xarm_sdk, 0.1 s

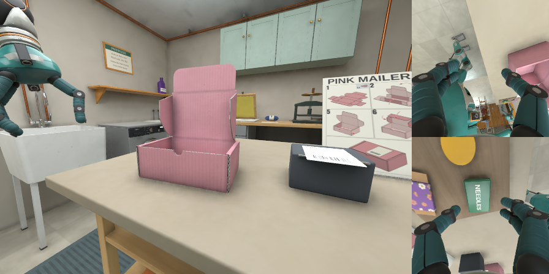R 420 -449 66, 1 16 -99, -97 22 3, 73, tips 0 -46 145, 12 44 147, -12 44 147. L 321 445 139, 1 -42 -91, 94 -30 14, 77, tips 0 48 145, 12 -46 147, -12 -47 146. Base. Head 26 10. Camera 186 40 159, 89 43 -17, 43 -90 0
right.set_servo_cartesian([419.6, -449.2, 65.8, 178.2, 9.1, -103.1])
right.set_gripper_position(490)
right.move_thumb(0.0, -45.5, 145.5)
right.move_index(11.5, 44.2, 146.7)
right.move_middle(-11.5, 44.3, 146.7)
left.set_servo_cartesian([320.5, 444.5, 138.9, 171.0, 23.0, 68.7])
left.set_gripper_position(518)
left.move_thumb(0.0, 47.7, 145.2)
left.move_index(11.5, -46.0, 146.7)
left.move_middle(-11.5, -46.5, 146.4)
base.move(0.0, 0.0, 0.0)
head.move(25.6, 9.9)

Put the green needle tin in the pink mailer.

right.set_servo_cartesian([422.3, -449.6, 38.2, 178.4, 9.1, -103.2])
right.set_gripper_position(494)
right.move_thumb(0.0, -46.1, 145.2)
right.move_index(11.5, 44.1, 146.7)
left.set_servo_cartesian([320.4, 444.5, 139.1, 171.0, 23.0, 68.7])
left.set_gripper_position(521)
left.move_thumb(0.0, 48.1, 145.0)
left.move_index(11.5, -46.3, 146.7)
left.move_middle(-11.5, -46.2, 146.4)
base.move(-0.1, 0.2, 0.0)
